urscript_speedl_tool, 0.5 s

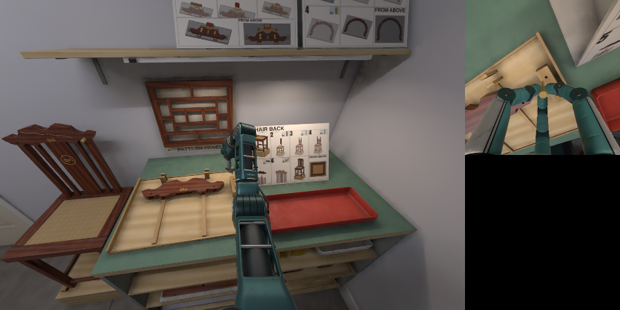R -2 492 571, -1 100 8, 61 6 -79, 9, tips 0 -12 152, 12 7 152, -10 6 152. Base. Head 67 36. Camera 607, 0 59 81, 100 0 0

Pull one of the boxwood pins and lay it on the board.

speedl(in_tool([-0.001, 0.003, 0.015, -0.05, -0.04, 0.03]), a=5)
rq_move(255)
set_thumb([0.000, 0.000, 0.000])
set_index([0.000, 0.000, 0.000])
set_middle([0.000, 0.000, 0.000])
set_base([0.000, 0.000, 0.000])
set_head([0.00, 0.00])
